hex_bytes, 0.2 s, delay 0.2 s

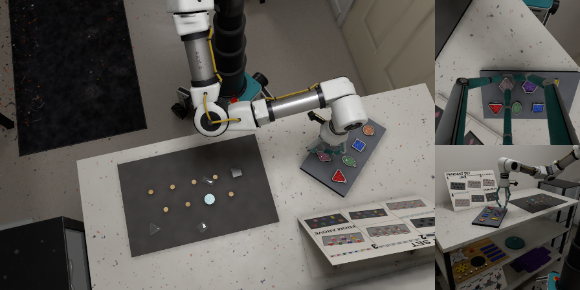R 340 1178 371, 0 100 0, 91 0 42, 31, tips 0 -22 199, 20 11 199, -19 11 199. Base. Camera 1242, -1 95 31, 100 1 0

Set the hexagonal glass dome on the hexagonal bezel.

8138BA868800800800E78800800800800800800800800800800800800
